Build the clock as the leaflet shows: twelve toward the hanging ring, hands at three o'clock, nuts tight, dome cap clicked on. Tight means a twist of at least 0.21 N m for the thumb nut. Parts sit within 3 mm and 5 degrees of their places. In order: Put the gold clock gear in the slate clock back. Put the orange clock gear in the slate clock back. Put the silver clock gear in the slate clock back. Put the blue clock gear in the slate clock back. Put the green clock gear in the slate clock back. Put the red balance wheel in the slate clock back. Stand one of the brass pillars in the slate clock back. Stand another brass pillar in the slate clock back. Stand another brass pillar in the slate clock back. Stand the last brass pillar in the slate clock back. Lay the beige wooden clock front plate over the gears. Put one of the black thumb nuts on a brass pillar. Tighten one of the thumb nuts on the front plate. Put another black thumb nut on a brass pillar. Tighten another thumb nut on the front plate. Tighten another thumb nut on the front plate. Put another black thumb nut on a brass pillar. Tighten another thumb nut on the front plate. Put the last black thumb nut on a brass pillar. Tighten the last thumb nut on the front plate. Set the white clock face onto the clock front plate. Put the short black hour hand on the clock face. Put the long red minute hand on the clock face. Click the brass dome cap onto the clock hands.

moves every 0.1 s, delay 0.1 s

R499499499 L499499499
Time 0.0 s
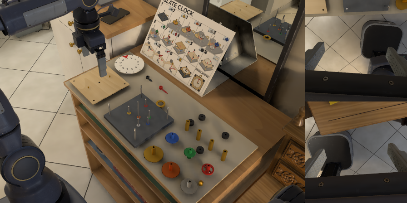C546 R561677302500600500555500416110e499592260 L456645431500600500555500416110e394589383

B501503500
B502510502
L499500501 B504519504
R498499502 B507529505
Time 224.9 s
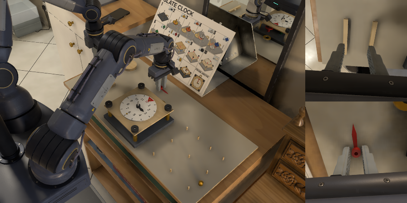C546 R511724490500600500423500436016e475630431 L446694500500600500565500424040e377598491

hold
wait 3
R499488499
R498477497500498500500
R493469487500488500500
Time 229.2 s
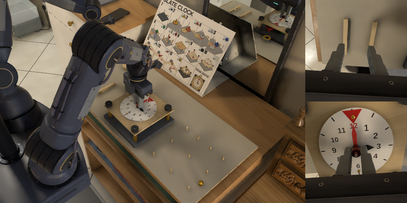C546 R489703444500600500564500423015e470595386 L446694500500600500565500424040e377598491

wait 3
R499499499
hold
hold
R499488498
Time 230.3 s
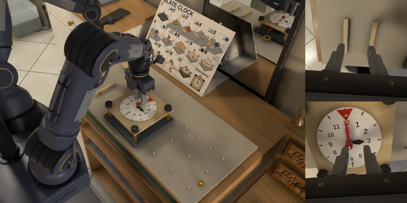C546 R492694440501600500564499423026e468593380 L446694500500600500565500424040e377598491

R530506459
R530511458500499501500
R532512457
R531512457
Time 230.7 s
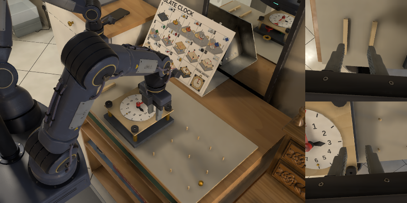C546 R506697422500600500565500424032e469593370 L446694500500600500565500424040e377598491

R530511458500500499500
R530511458
R531511458
R531511458
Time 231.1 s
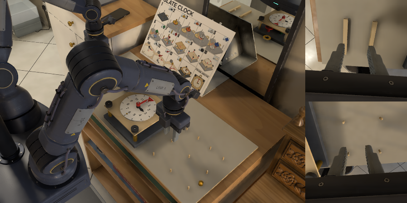C546 R519702403500600500565500424032e471594365 L446694500500600500565500424040e377598491

R531511458
R532511457
R531512458500499500500
R527513462
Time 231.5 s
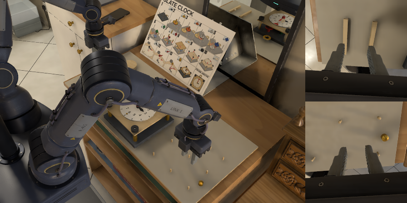C546 R534707385500600500565500424032e477598362 L446694500500600500565500424040e377598491

R523514467
R515515479
R505515492
R500509499
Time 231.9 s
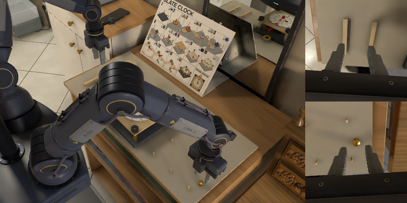C546 R542714373499600501565501424032e484603359 L446694500500600500565500424040e377598491

hold
hold
R499499500
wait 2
R499499501
hold
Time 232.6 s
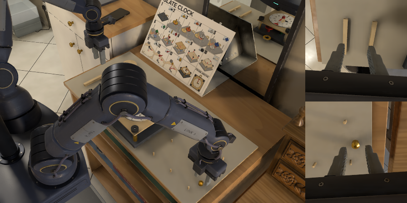C546 R543716373500600500565500424032e486604360 L446694500500600500565500424040e377598491

hold
hold
R498509500
R498518500
R499519499
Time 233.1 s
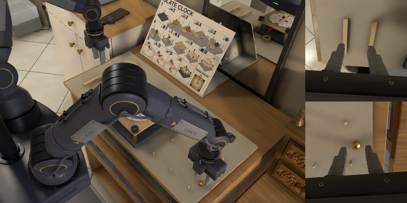C546 R542717373500600500565500424032e486605360 L446694500500600500565500424040e377598491

R499513499
R499507500
hold
R499499500
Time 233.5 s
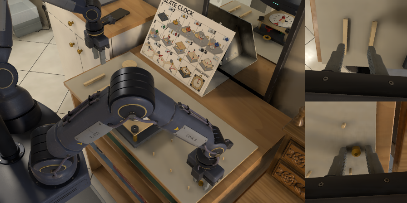C546 R542724373500600500565500424032e490608361 L446694500500600500565500424040e377598491

R499499500500500500468
R499499500
hold
hold
hold
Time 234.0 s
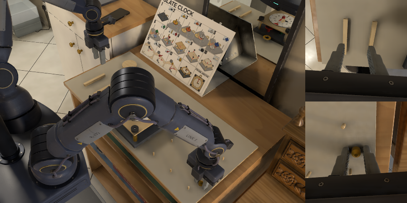C546 R542724373500600500565500424017e490608361 L446694500500600500565500424040e377598491

hold
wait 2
R497488503
R493478508
R483477521
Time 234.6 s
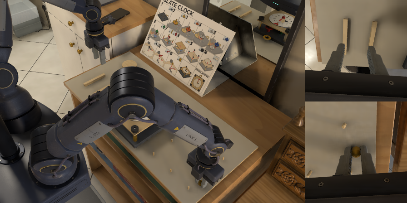C546 R542722374500600500565500424015e489607361 L446694500500600500565500424040e377598491

R472481534
R468483541
R467483543500500500500
R467483542
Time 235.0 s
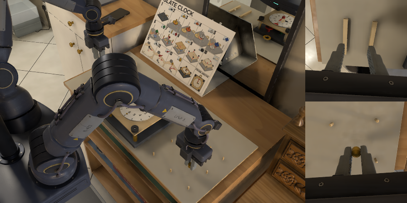C546 R532713387500600500565500424015e480600364 L446694500500600500565500424040e377598491

R467484541500500500500
R467484542
R467483542
R467483542
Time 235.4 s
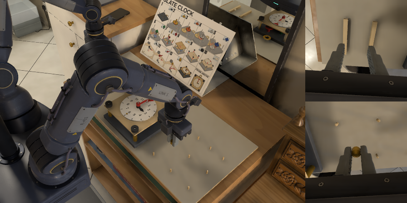C546 R518706406501600500565499424015e473595367 L446694500500600500565500424040e377598491

R467483541e494497508
R466483542
R468484541
R468484541
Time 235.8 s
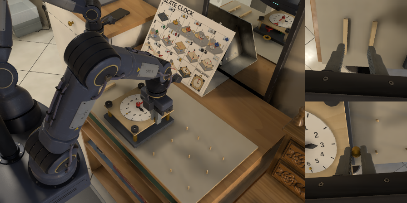C546 R503699424500600500565499424015e469593371 L446694500500600500565500424040e377598491

R470485538
R475490531
R482497522
R491506512
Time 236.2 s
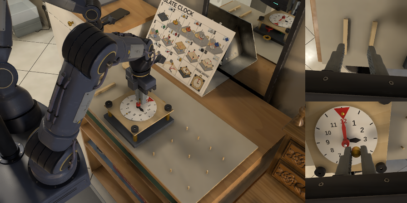C546 R490693441500600500565500424015e467593379 L446694500500600500565500424040e377598491

R497511505
R499508500
hold
hold
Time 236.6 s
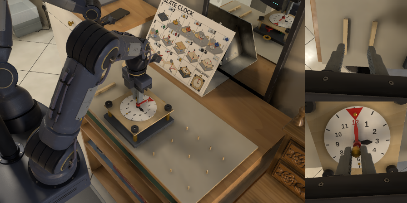C546 R488697445500600500565500424015e468594383 L446694500500600500565500424040e377598491

hold
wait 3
R500499498
hold
hold
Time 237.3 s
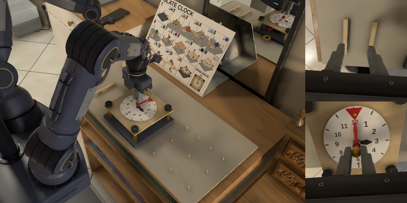C546 R488696444500600500565500424015e468594382 L446694500500600500565500424040e377598491

hold
R499501500
R499502500
R500503499
R500504499
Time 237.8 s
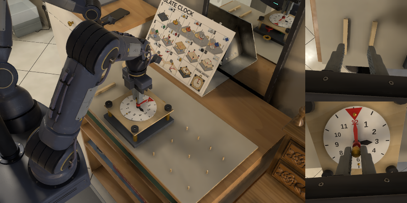C546 R488697444500600500565500424015e468594383 L446694500500600500565500424040e377598491

R500504499
R499504499
R499503499
hold
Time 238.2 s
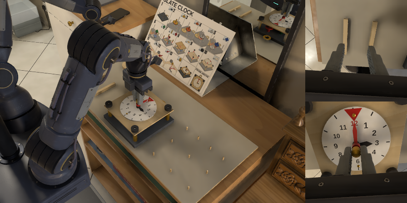C546 R488699444500600500565500424015e469594384 L446694500500600500565500424040e377598491

hold
R499502499
R499504500
R499505500
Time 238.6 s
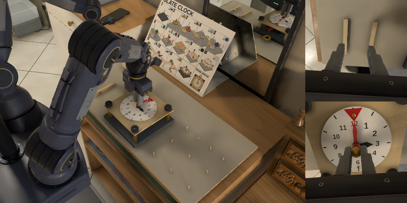C546 R488700444500600500565500424015e469594384 L446694500500600500565500424040e377598491

R499506500
hold
hold
R499503500
R499500500500500500515
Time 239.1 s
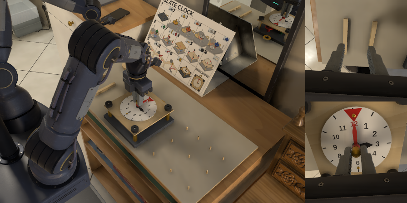C546 R488700444500600500565500424015e469594384 L446694500500600500565500424040e378598491

R499499500500500500511
hold
hold
hold
hold
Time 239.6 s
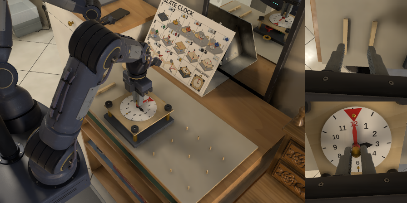C546 R488700444500600500565500424015e469595384 L446694500500600500565500424040e377598491

hold
hold
hold
hold
R499487498 L499499499500500500540
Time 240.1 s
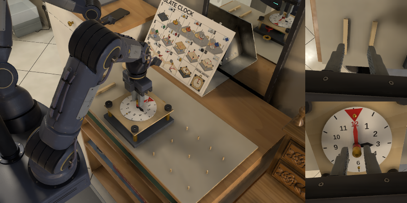C546 R488700444500600500565500424026e469594384 L446694500500600500565500424040e377598491

R499474497500499500540 L499499499500500500540
R498468494500496500540 L499499499500500500540
R497470489500491500540 L500500499500500500540
R495477486500486500540 L500500499500500500540
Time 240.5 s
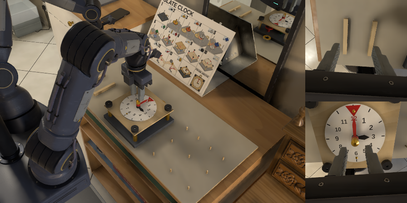C546 R488689443500600500569500427039e466592379 L446694500500600500565500424064e377598491

R495484485500483500540 L500499500501500500539
R495487484500482500540
R494488483500481500536
R494489482499481500500
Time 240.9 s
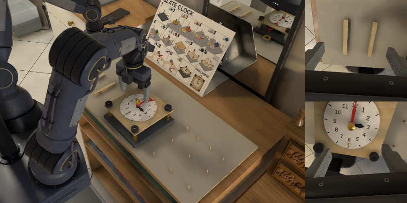C546 R486682436500600500585500448096e463590370 L446694500500600500565500424110e378598491

R495490484499484500500
R496493489500488500500 L499500499
R497495492500492500500
hold
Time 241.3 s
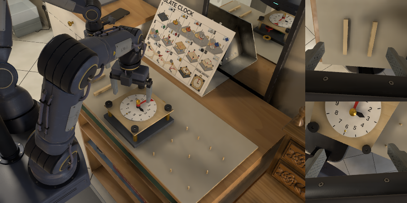C546 R484678430501600500595500468110e460589362 L446694500500600500565500424110e378598491

R499499498500499500500
hold
hold
hold
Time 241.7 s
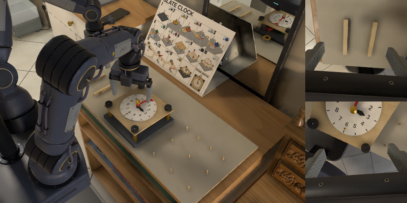C546 R484678429501600500595500470110e459589361 L446694500500600500565500424110e378598491

hold
hold
hold
hold
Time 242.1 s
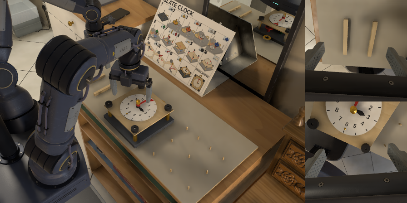C546 R484678429501600500595500470110e459589361 L446694500500600500565500424110e378598491

hold
hold
hold
hold
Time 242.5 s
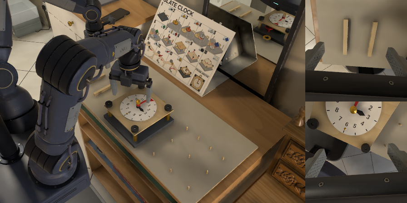C546 R484678429501600500595500470110e459589361 L446694500500600500565500424110e378598491

done
